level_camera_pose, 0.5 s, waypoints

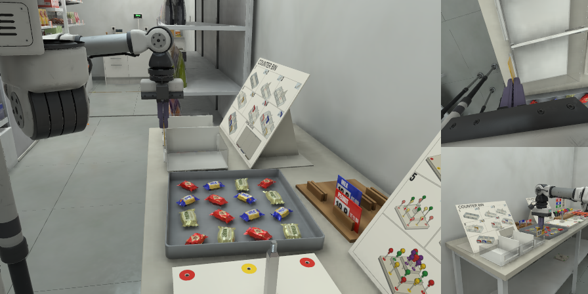R -153 276 931, 0 100 0, 98 0 18, 1. Base. Camera 1247, 1 35 94, 100 -2 0
R462569483500600500598500518001 B500500500

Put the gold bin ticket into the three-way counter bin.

R462572483501600500598499518000
